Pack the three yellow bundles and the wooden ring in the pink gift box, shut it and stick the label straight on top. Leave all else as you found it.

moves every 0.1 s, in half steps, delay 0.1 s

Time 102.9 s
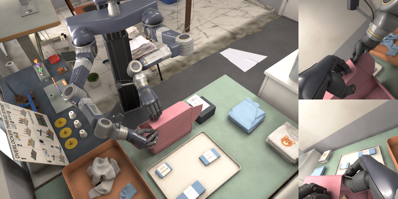C550 R492717378575539554552516416000t515537624i521549625m504552625r487554622l472554609e390703433 L487711399520593469467536587034t515479624i521432624m503428625r488427622l472425610e535674482

R499498506487502490500 L512422486515500510500m501500500
R501498504485502490500i498491496 L514432482513500508500i500497500m500499500
R501498504485500492500 L512452482509500505500i500499500e486476500
R499498504491500495500 L509474491504500503500e492484501
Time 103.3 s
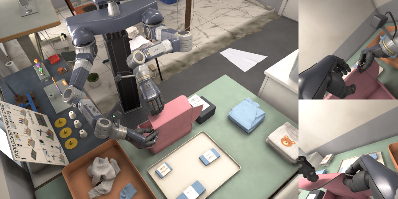C550 R492717378578539549552503415000t516538624i521550626m504552625r488552622l473552609e388708435 L490697396514597479465525590036t515479624i521427625m504428625r488427622l472425610e533669482

Ri499488495 Li500501500e496496499
hold
hold
Rt503517493i500491496m500498499r500497499 L522492513495498507500
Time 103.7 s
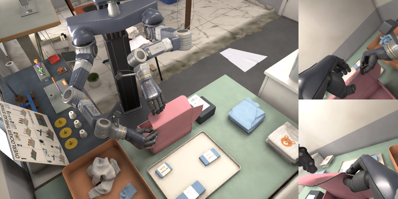C550 R492717378579539548552500414000t515538624i520551626m504552625r488551622l473552609e387710435 L490695395513597480465524591036t515479624i521428625m504428625r488427622l472425610e532666482

R500498502t501506498i500497499m500499500r500499500 L546482526492496513500
R500498502t500499500i500501500m500501500r500501500l500501500 L571472537487494522500
R500498502t500498500i500502500m500502500r500502500l500503500 L588468543486494528500e588520569
R498496500t500497500i500503500m500504500r500504500l500504500 L602474539484494530500e587530579
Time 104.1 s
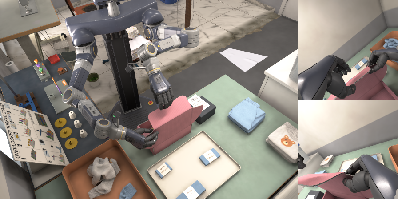C550 R492717378579539548552500415001t515536624i520552626m504553625r487552622l473552609e387710435 L501691400502596473459525588036t515479624i521428625m504428625r488427622l473425610e542668488

R494496501t500497500i499504500m500505500r500505500l500505500 L607482528484496530500e577546579
R487500496497500506500t500489500i500516501m500512501r500514500l498513501 L609500516486498532500e564558574
R479502491492500513500t500486500i500516500m500514500r500517500l499517501 L608516508488498532500
R470504484486502520500t500490500i501514499m500513500l500512500 L604536507492498531500
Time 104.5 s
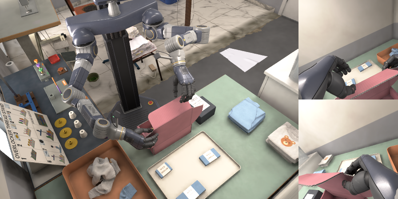C550 R490717377577543547552500415019t515529624i519563626m504562625r487563622l472563609e387709435 L524689404481591463451524584036t515479624i521428625m504428625r488427622l473425610e560677506

R463506481483502526500r500507500l501508500 L596550512494500531500
R459506481484502528500i501503500 L588560525496500533500e519582556
R461504483484502528500l500503500 L580566538500500534500e514574561
R468504486487502522500 L571568549500500534500
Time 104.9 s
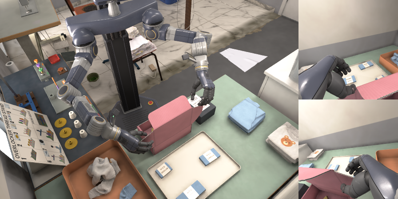C550 R482720372568562540551500414036t515521624i521573625m504572625r487573622l473574610e383702434 L543700408459582460446514583036t515479624i521428625m504428625r488427622l473425610e566694519

R476502489490502515500e496474497 L562566554500500530500
R487502496493500509500 L545552549501500524500
L529534539502500518500
L513516521
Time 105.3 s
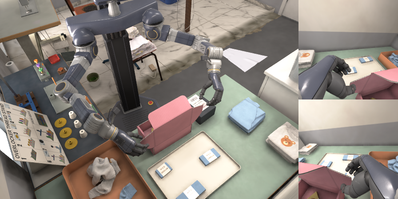C550 R477721370562571535550500413036t515521624i521573626m504572625r487573622l472575609e381697433 L554711417444573460444503583036t515479624i521428625m504428625r488427622l472425610e567709531

L501504508500500502500
hold
R498498502
hold
hold
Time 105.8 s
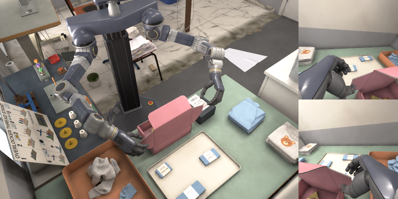C550 R477721370561571535550500413036t515521624i521573626m504572625r487573622l472575609e381697433 L556714420441571460444500583036t515479624i521428625m504428625r488427622l472425610e566712534

L498498500
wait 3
Rt500505500i500494500m500496500r500494500l500496500 L491508495500502500500t500495500i500505500m500505500r500505500l500504500
R499500504500502500500 L484518488
R499502504t500505500i500494500m500496500r500494500l500495500 L478526483t500495500i500505500m500505500r500505500l500504500
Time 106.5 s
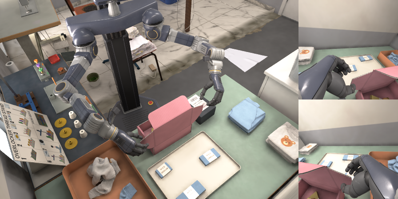C550 R477721370561571535550500413031t515524624i521569626m504570625r487570622l472573609e381697433 L555715418441571461445500583031t515476624i521431625m504430625r488430622l472427610e566712533

R499502504t500504500i500494500m500496500r500494500l500495500 L473528481t500496500i500505500m500505500r500505500l500505500
Rt500504500i500494500m500496500r500494500l500495500 L474524485500502500500t500496500i500505500m500505500r500505500l500505500e494506489
R499500504500502500500t500504500i500494500m500496500r500494500l500494500 L481518490t500496500i500505500m500505500r500505500l500505500
Rt500504500i500494500m500496500r500494500l500494500 L490510497t500496500i500505500m500505500r500505500l500506500
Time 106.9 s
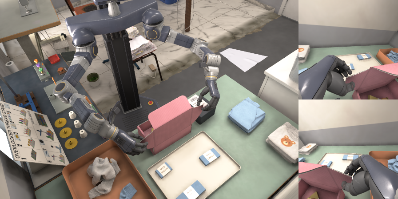C550 R478721370562571535549500413019t515529624i521562626m504565625r487562622l472567609e381697433 L550720415441571461446500584019t515471624i521437625m504437626r488436622l472433610e565714530

Rt500504500i500494500m500496500r500494500l500494500 Lt500496500i500505500m500505500r500505500l500506500
Rt500504500i500493499m500496500r500494500l500494500 Lt500496500i500506500m500506500r500505500l500506500
Rt499504500i500493499m500496500r500494500l500494500 Lt500495500i500506500m500506500r500505500l500506500
Rt499504500i500495500m500496500l500494500 Lt500495500i500506500m500506500r500505500l500506500
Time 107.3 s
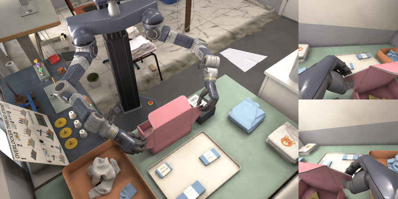C550 R478721371562571534549500413008t516534624i521554625m504560625r487555622l472559610e380697434 L549722414441571461446500584008t515466624i521444626m504443626r488443622l472440610e564715530

Rt500505500m500495500l500495500 L498498502500498500500t500495500i500505500m500505500r500505500l500506499
R497498506500506500500t500503500i500500499m500495500 L497498504500492500500r500504500
R493500511500516500500t500500499m500495500 L493500509500486500500t500495498i500503498m500502498r500507500l501506500
R492500517502524498500t500503499i500498499m499500500r500498499l500498500 L488500514498476502500t501489496i500505498m500503498r500505499
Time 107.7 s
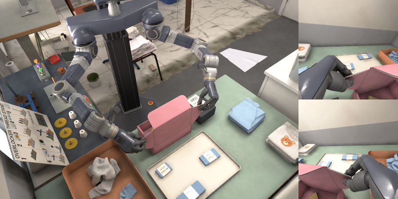C550 R477721371563571532545500411001t515536625i521551626m504554625r487552622l472553610e379697434 L549721415442571459442500582000t515464625i521448626m504448626r487448622l472447609e565715531

R490498519502530498500t501509497i500495498m500500499l500496500 L484500516498470502500t501484494i500506497m500503498r500503498
R491498523500534498500t502515496i500494498m500499499r501498499 L482500516498466500500r501504498e500506514
R493500525497534496500t502519494i499493498m501498499r501497499 L482500516496466501500t502484494m500504498r501504498e497510508
R497500527499534494500 L478500517494466503500i499506498r501504498e492520499
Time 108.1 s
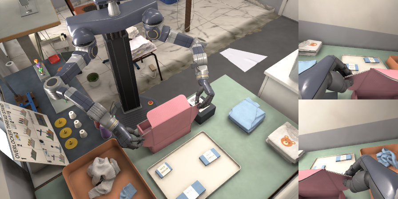C550 R475721374570570516524499403000t514537624i521549625m504553624r487553622l472549610e370692437 L547722417453570446425501566000t515463624i522450625m504448625r487448622l473451609e565717535

R500502528499534494500t502516495i499492497e487454506 L476500515494466501500t502485495e489524489
R502502532497532494500i499490496m500498499r501495498e492492503 L475500511494466501500e486524482
R504502532497532492500t502514495e500528500 L473500510492466499500e482524474
R508504531495534491500e507548495 L467502510492466499500e491514481
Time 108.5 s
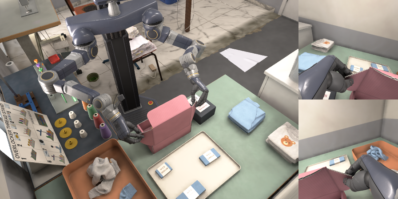C550 R475722379574567497499496400000t515539624i520551626m504553624r487552622l472549610e365684439 L544722420468567433411504545000t515462624i521449626m503448625r487449622l473451609e562721534

R510504533493534491500 L463502509490468497500i499509497r501502499e477526461
R514506543489532491500 L455504510487470494500e468536454
R519510552487528490500 L447508509485472492500i499511496m501503499r500499500e466536452
R528514559480524488500 L436514504482476488500e463530450
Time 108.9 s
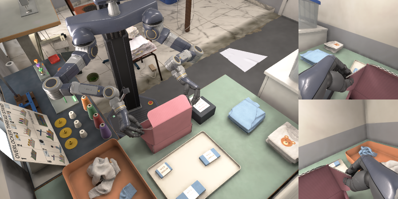C550 R476722385575561474475490404000t515539624i520553626m504552624r488550621l472549610e367694438 L537722422488561421403510522000t516461624i521446627m503450625r488451621l473451609e558727528

R530522561476522487500 L432520503480480484500e462530453
R516536558476516487500t500512496i500486495 L438534516478486483500t498486495i499512495m500500501e467534482
R499550555476508487500e508590529 L449548529478494485500e474538518
R488562548480502486500t496511496e489608552 L458560534480500486500t495487495m500501499e481538539
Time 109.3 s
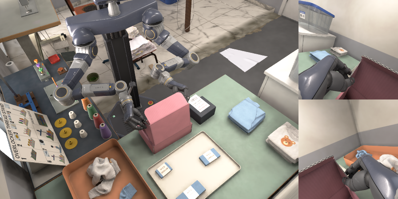C550 R478726396575547453459477412000t519539624i521557627m504551624r488548621l472549610e374709438 L527726426508547412403523503001t520461624i522442628m504449626r488450621l473451609e550734520

R485568540484500488500e481612569 L468566532483502490500e485532542
R487566528491500493500e483594571 L477564525489502495500t495488495i498517494e489524536
R492556517496500497500e490568560 L484554516494502499500e493514525
R497536510e494536535 L491534507
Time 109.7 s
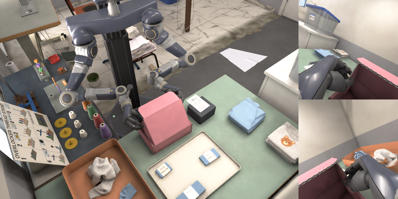C550 R474737403577534446454471416001t515538624i522557628m504551624r488548621l472549610e371731451 L522737433513534407404529497002t516461624i523441628m504449625r488450621l473451609e547741529

Re499512510
R504510501502498502500 Lt500487496
L494506497
hold
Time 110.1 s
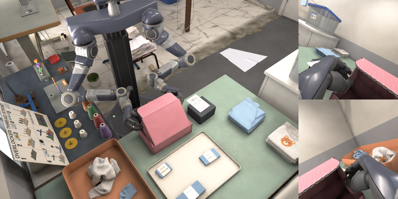C550 R473739404577532445453471417002t515538624i522557628m504551624r488548621l472549610e370736456 L522739434513532406404529497002t515462624i523441627m504449625r488450621l473451609e546742531

hold
Rt501513496
hold
Rt500509497i499488496 Li497518494m500501500
R504508501t500503499i500496499e503504504
R504506503t500499500i500501500m500501500r500501500l500501500e502510512 L496506497504502499500
R503508506t500498500i499502500m500503500r500503500l500503500e502518516 L496506497504498499500
R498500500500500500500t500497500i499503500m500504500r500504500l500504500 L498500500500500500500
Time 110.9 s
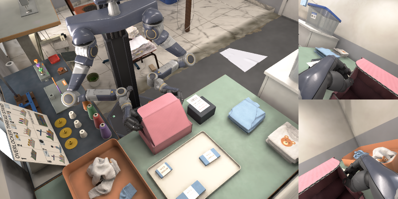C550 R473738404577533445454470417004t515537625i523559628m504551624r488549621l472549610e370736457 L522739433513532406404529497001t515462624i520442627m504448626r488450621l473451609e546741530

Rt500496499i499503499m500505500r500506500l500505500
Rt500488500i499513498m500513501r500512500l499517500
Rt500481500i499515498m500521502r500522501l500520500
Rt500476500i500521498m500523501r500524501l499524501
